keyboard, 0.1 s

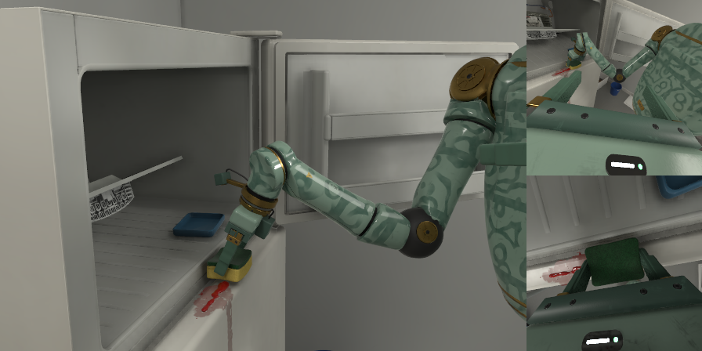R -66 370 919, -41 90 12, 27 -1 96, 81. L 285 88 510, -21 19 96, 97 -4 23, 110. Camera 365, 0 22 98, 100 0 0

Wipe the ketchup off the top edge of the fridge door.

R> x1
